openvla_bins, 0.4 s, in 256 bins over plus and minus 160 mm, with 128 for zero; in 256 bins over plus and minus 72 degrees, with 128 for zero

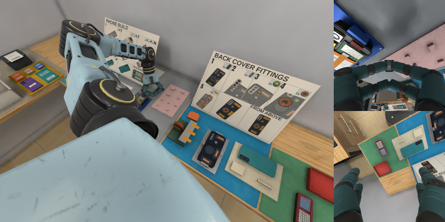R 505 127 267, 0 57 82, -53 -69 49, 112, tips 19 -66 131, 19 66 131, -19 66 131, -19 -66 131. L -72 -81 756, 12 84 52, 96 -24 17, 4, tips 19 10 109, 19 -11 110, -19 -6 108, -19 7 108. Base. Head 58 55. Camera 624, 0 -57 -82

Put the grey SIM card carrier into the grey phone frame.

128 128 128 128 128 128 255 128 128 128 128 128 128 128 128 128 128 128 128 120 131 126 133 160 173 0 128 128 128 128 128 128 128 128 128 128 128 128 128 128 128 128 128
